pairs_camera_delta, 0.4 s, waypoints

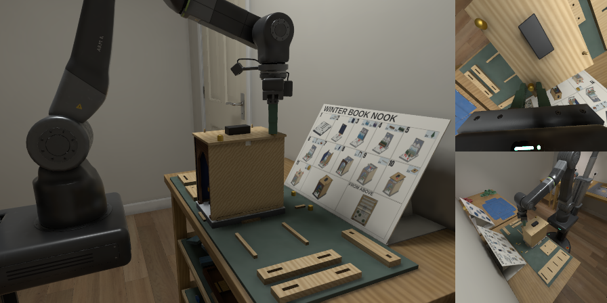R 112 -58 776, 3 97 24, 15 -24 96, 21. Base. Camera 377, -3 -97 -24

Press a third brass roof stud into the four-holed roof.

position x=+31 y=-24 z=+0 rotation rx=+0.1 ry=+1.8 rz=+0.4 | base forward=+0 left=+0 turn_left=+0.0
